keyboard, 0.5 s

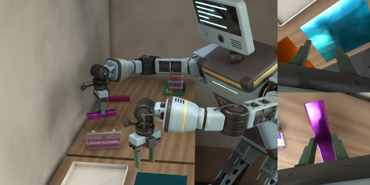R -191 850 1904, 1 100 1, -36 0 93, 35. L 22 791 1310, 1 100 0, 79 -1 61, 55. Base. Camera 950, 0 37 93, 100 0 0

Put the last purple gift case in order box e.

R> d3 s55 e13 x2
